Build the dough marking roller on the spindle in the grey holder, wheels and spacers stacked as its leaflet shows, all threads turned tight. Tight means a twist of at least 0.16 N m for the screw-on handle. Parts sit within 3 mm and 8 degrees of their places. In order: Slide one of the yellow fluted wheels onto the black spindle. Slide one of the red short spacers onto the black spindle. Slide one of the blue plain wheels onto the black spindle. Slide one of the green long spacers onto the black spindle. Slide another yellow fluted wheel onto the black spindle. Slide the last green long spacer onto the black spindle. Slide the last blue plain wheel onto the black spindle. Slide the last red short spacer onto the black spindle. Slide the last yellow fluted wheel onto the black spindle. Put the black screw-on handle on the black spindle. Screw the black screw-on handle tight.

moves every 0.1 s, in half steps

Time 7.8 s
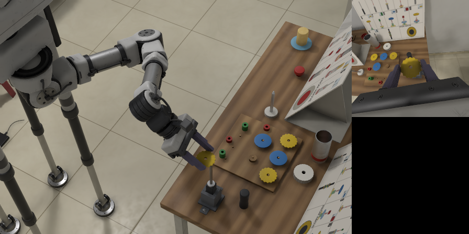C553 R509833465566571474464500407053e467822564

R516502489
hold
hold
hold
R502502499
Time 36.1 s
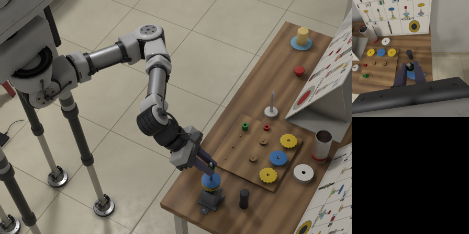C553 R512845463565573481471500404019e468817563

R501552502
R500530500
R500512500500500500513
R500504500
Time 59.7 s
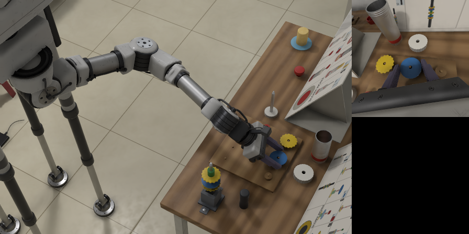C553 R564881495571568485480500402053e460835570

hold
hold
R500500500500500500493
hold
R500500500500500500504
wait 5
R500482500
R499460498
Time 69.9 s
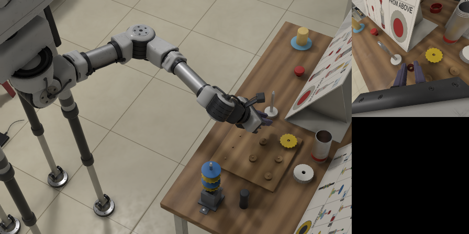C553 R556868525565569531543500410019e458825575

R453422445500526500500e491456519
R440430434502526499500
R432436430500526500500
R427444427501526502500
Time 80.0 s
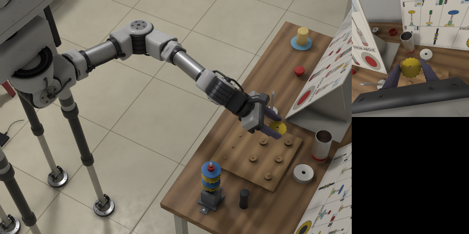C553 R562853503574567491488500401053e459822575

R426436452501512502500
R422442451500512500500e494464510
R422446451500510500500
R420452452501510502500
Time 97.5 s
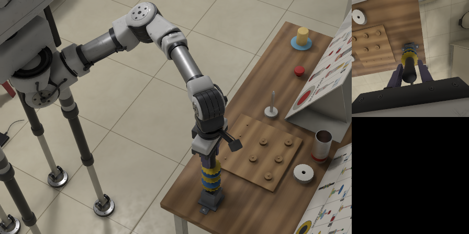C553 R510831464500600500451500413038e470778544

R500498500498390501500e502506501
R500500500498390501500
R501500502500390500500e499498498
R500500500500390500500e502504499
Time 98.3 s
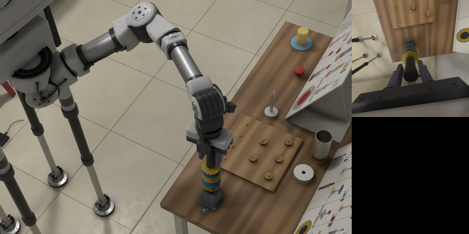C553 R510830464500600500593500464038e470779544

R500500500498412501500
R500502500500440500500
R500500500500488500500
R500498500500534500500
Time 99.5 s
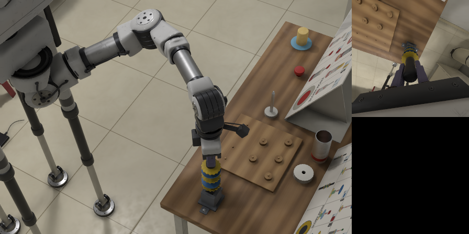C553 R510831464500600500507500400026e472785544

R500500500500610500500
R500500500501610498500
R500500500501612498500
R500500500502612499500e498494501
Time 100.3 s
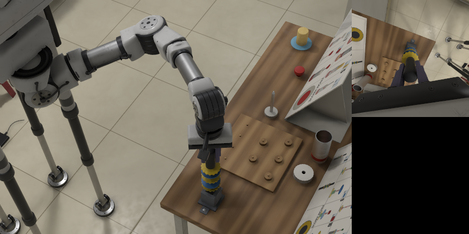C553 R510831464499600500400499507026e474790544

R502500499501610498500e496486501
R501500502501612498500
R500500500501612498500
R500500500499612498500e499496502
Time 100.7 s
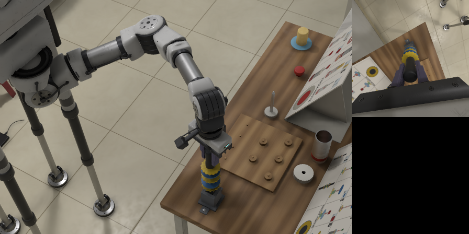C553 R510831464500600500437499577026e474790544

R500500500499610498500e495484504
R502500499499610498500
R501500498501610498500
R499500498502610499500e502508499
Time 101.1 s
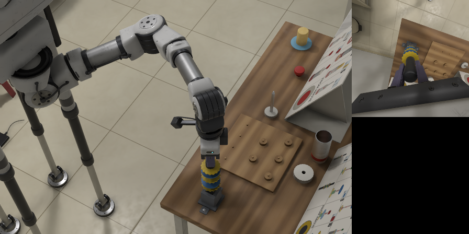C553 R510831464500600500502500600026e473789544

R500500500500612500500e497492503
R500500500500608500500
R500500500500588500500
R500500500500564500500
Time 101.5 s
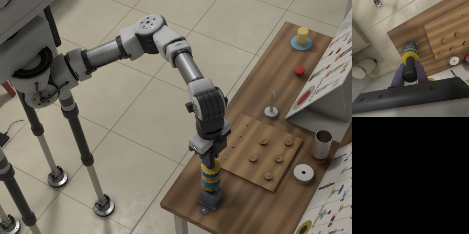C553 R510831464500600500573500568026e473790544

R500500500499536498500
hold
hold
R500500500500476500512
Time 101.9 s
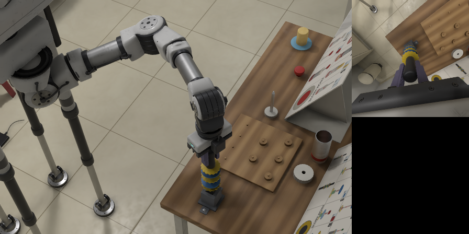C553 R510831464500600500580500560026e474790544

R500500500500450500500
R500500500500422500500
R500500500498402501500
R500500500498392501500
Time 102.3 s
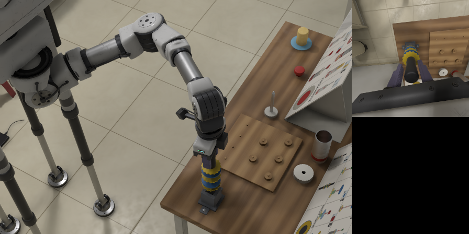C553 R510831464500600500530500595038e473788544

R500500500499390502500
R500500500498390501500e492472500
R500500500498390501500
R500500500498390501500
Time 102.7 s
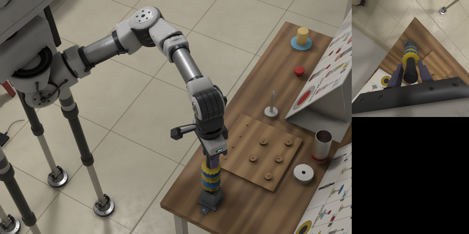C553 R510831464500600500452500588038e471783545

R500500500498390501500
R500500500498388501500
R500498500499388502500e498492499
R500500500499390502500e502504499
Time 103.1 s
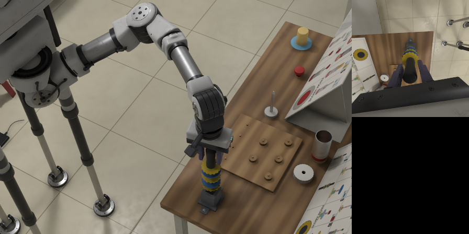C553 R510831464500600500403500525038e470779544

R500500500498390501500
R500500500500390500500e498496501
R500498500500390500500e501502498
R499500498498390501500
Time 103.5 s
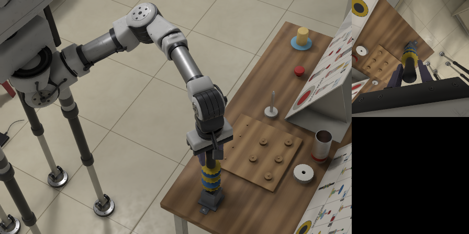C553 R510831464500600500415500448038e470779544

R500500500498388501500e501504502
R500500500498388501500e502506501
R500502500498390501500
R500500500500390500500e500502500
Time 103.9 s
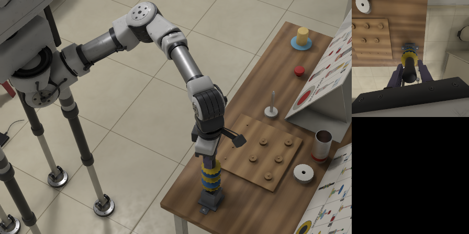C553 R510831464500600500479500402038e470778544

R500498500500390500500
R500500500498390501500e498492499
R500500500498390501500e502504501
R500502500498388501500
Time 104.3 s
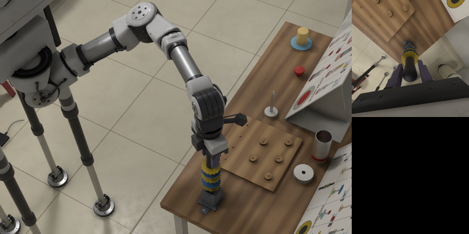C553 R510831464500600500556500417038e470779544

R500502500498388501500e499498498
R500498500498390501500e502508501
R500500500499394502483
R502500499498412501500
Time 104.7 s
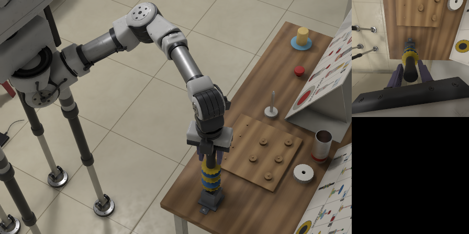C553 R510831464500600500598500481038e470779544

R500500500500438500500
R498500501500488500500
R500500500500534500500
R500500500502574499500e509524502
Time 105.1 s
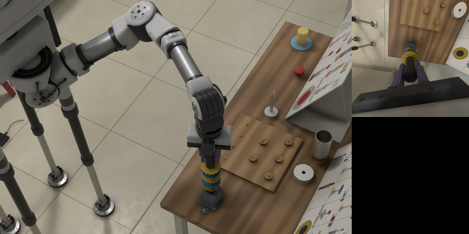C553 R510831464500600500598500480027e469777544

R500500500502598499500
R500500500502610499492
R500500500502610499500
R500500500502610499500
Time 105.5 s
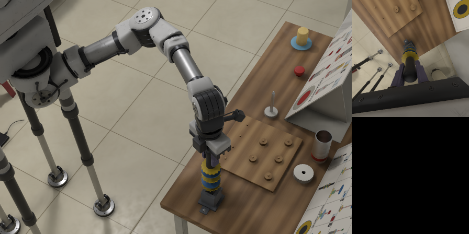C553 R510831464500600500555500417026e471783544

R500500500500612500500
R500500500499612498500
R500500500501610498500
R500500500501610498500
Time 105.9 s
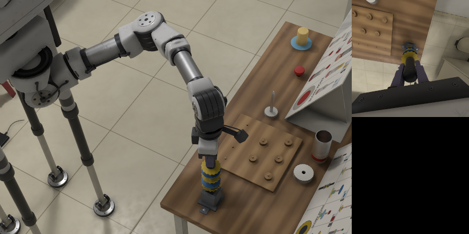C553 R510831464500600500477500403026e473787545

R500500500502610499500
R500500500502612499500
R500500500502612499500e498494501
R500500500502610499500
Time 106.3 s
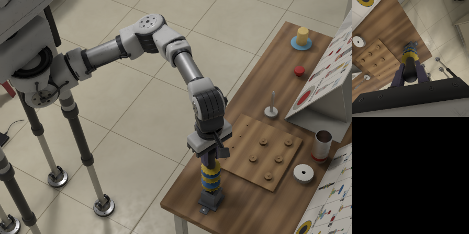C553 R510831464500600500414500449026e473789544

R500500500501610498500
R502500499501610498500e502508499
R502500499501612498500e496488501
R502500501501612498500
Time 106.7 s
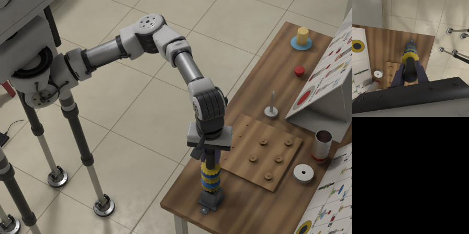C553 R510831464499600500404499527026e473789544

R501500502501610498500
R500500500501610498500
R499500498501612498500e498490501
R501500498499612498500
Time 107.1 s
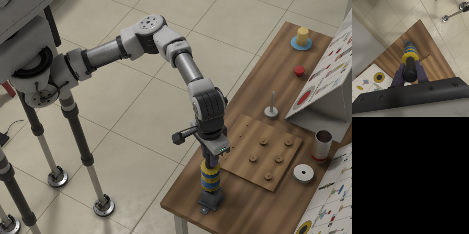C553 R510831464500600501453499589026e473790544

R502500499499610498500
R502500499500610500500
R500500500500610500500e498494501
R500500500499610498500e495482504
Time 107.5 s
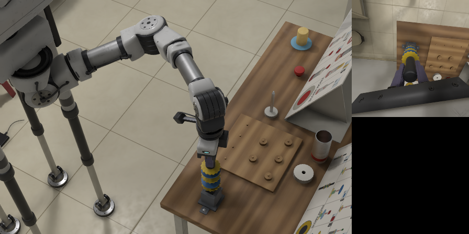C553 R510831464500600500531500595026e474790544

R498500501501608498500
R500500500502590499500
R500500500502564499500
R500500500500534500500
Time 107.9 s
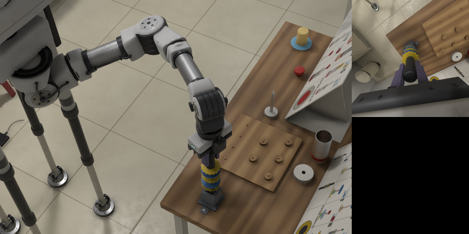C553 R510831464500600500578500562026e474790544

hold
hold
hold
R500500500500478500512
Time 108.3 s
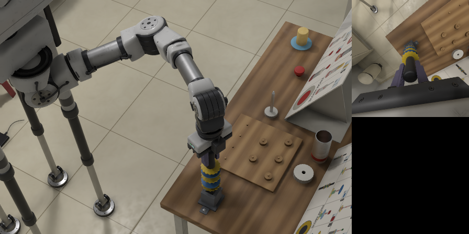C553 R510831464500600500578500562026e474791544

R500500500500452500500
R500500500500424500500
R500500500500402500500
R500500500498392501500
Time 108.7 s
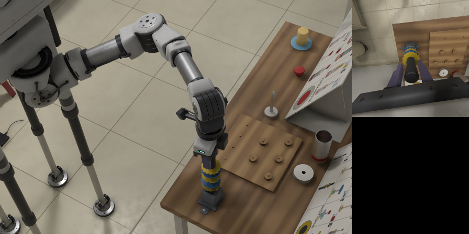C553 R510831464500600500530500595038e473788544

R500500500498390501500
R500500500498390501500
R500500500498388501500
R500500500498388501500
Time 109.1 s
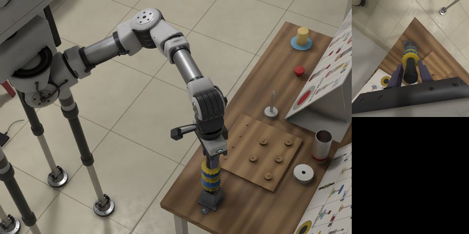C553 R510831464500600500461500592038e472784545

R500500500498390501500e489470499
R500500500498390501500
R500498500498390501500
R500500500498390501500e500498500
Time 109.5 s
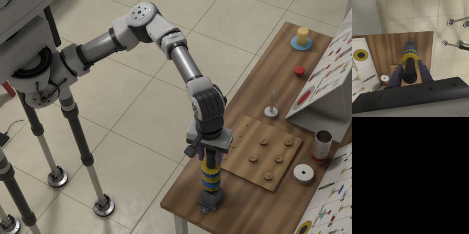C553 R510831464500600500403500526038e470778545

R500500500498390501500
R500502500499390502500e500500500
R500498500498390501500e504508499
R500500500498388501500
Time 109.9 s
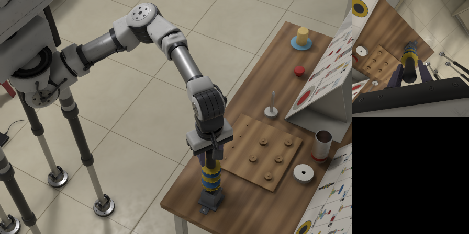C553 R510831464500600500414500448038e470779545

R500500500498388501500e498494499
R500500500500390500500e502506499
R500500500498390501500
R502500499498390501500e498492499
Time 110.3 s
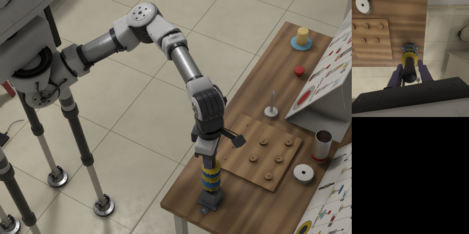C553 R510831464500600500469500405038e470779545

R500500500498390501500e502502499
R498500499499390502500
R500500500499388502500e502504499
R500498500500388500500e502508499
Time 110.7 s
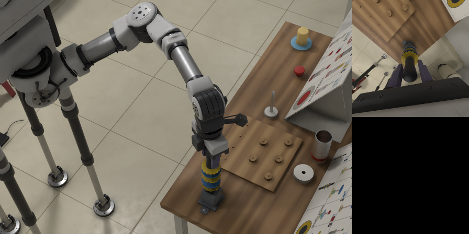C553 R510831464500600500556500417038e470779544

R500500500500390500500
R500500500498390501500e496488499
R500500500498394501483e502502499
R500502500498412501500
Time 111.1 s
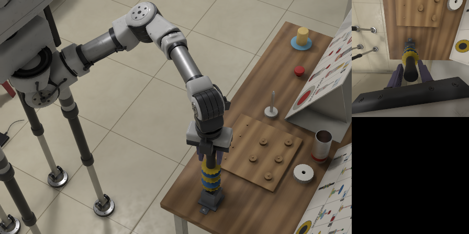C553 R510831464500600500598500480038e470778544

R500502500500440500500
R500498500500488500500
R500498500501534502500
R500500500500574500500
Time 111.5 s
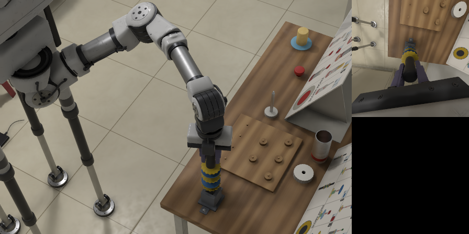C553 R510831464500600500598500479027e470778544

R498500501502598499492e511528501
R500498500502608499500
R500500500502610499500
R500500500502610499500
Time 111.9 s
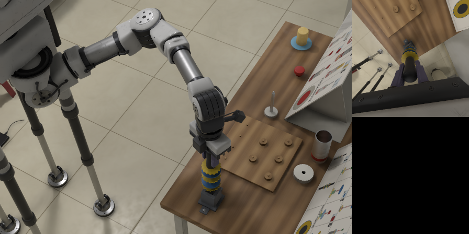C553 R510831464500600500554500416026e472784545

R500500500501610498500
R500498500502612499500
R500498500502612499500
R501500502500610500500
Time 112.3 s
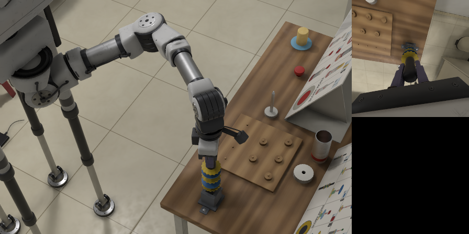C553 R510831464500600500487500401026e473788544

R501500502500610500500
R500500500501610498500e500500500
R500500500501610498500e498492501
R500500500501612498500
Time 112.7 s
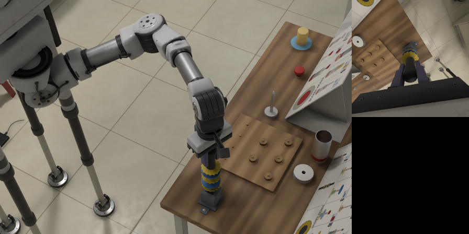C553 R510831464500600500414499449026e473789545

R502500499501612498500
R502500499501610498500e499498498
R502500499501610498500e496486501
R501500502501610498500
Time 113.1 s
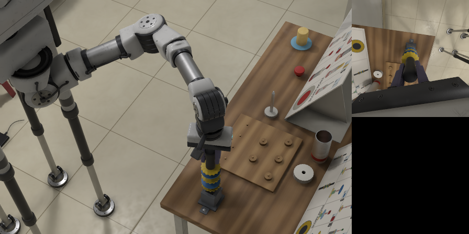C553 R510831464499600500404499527026e473789544

R500500500501612498500
R500500500501612498500e502508499
R502500499501610498500e496488501
R502500499499610498500
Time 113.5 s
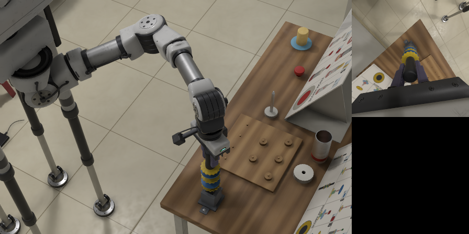C553 R510831464499600501445499583026e473789544

R500500500499610498500
R499500498499612498500
R499500498500612500500e497492503
R499500498500610500500
